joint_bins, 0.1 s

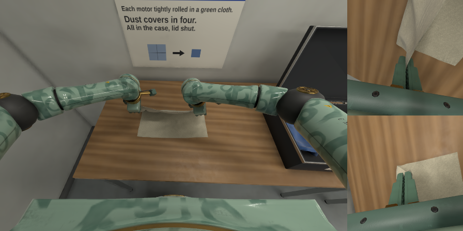R joints 74 19 -94 85 83 -114 21, 523 -146 119, 31 -38 -87, -94 -1 -33, 2. L joints 72 33 -90 90 77 -85 -1, 541 177 108, 32 6 -95, -95 -1 -32, 2. Torso joints 401. Base. Head 0 54. Camera 119 0 628, 58 0 -81, 0 -100 0

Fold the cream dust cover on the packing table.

125 130 124 137 121 127 141 0 124 131 126 137 115 129 138 0 128 128 128 128 128 128
